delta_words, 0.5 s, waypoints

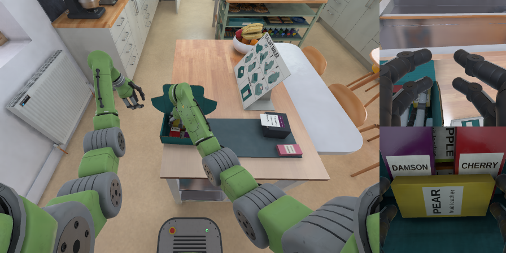R -31 678 498, 1 98 18, -100 0 7, 116, tips 19 -66 147, 18 66 147, -18 66 147, -18 -66 147. L -253 581 552, 28 95 13, 0 -14 99, 23, tips 19 19 146, 18 -20 147, -18 -20 147, -18 20 147. Base. Head 0 55. Camera 738, 0 82 57, 100 0 0

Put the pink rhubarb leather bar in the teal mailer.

R right 28 up 44 near 13 tipnear 1 close 1t500500500i500500500m500500500r500500500 L right 0 close 1t500500500i500500499m500500499r500500499 B500500500 E501500
